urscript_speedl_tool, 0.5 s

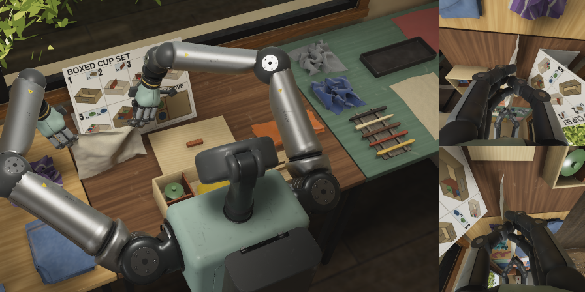R -183 1315 1139, -29 94 -17, 44 -3 -90, 0, tips 0 -7 146, 23 -3 145, 0 8 149, -23 -4 145. L -381 1310 1051, 31 94 14, -43 1 91, 0, tips 0 2 144, 23 -1 145, 0 -12 149, -23 -1 145. Base. Camera 1554, 4 78 62, 100 -5 0

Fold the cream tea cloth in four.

speedl(in_tool([-0.016, -0.078, -0.045, 0.00, 0.00, 0.00]), a=5) # right
rq_move(255) # right
set_thumb([0.000, 0.000, 0.000]) # right
set_index([0.000, 0.000, 0.000]) # right
set_middle([0.000, 0.000, 0.000]) # right
set_ring([0.000, 0.000, 0.000]) # right
speedl(in_tool([-0.015, 0.079, -0.044, 0.00, -0.01, 0.00]), a=5) # left
rq_move(255) # left
set_thumb([0.000, 0.000, 0.000]) # left
set_index([0.000, 0.000, 0.000]) # left
set_middle([0.000, 0.000, 0.000]) # left
set_ring([0.000, 0.000, 0.000]) # left
set_base([0.000, 0.000, 0.000])
